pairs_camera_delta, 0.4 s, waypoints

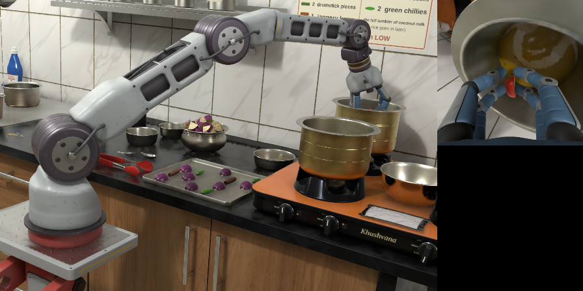R 435 -88 1521, 36 82 45, -93 31 18, 11, tips 18 -14 146, 18 14 147, -18 14 147, -18 -14 147. Camera 509, 6 -96 -27

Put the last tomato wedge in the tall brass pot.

position x=+0 y=+15 z=+4 rotation rx=+0.1 ry=+0.3 rz=-0.1 grip=+1 thumb thumb_x=+0 thumb_y=+0 thumb_z=+0 index index_x=+0 index_y=+0 index_z=-1 middle middle_x=+0 middle_y=-13 middle_z=-5 ring ring_x=+0 ring_y=+15 ring_z=-6
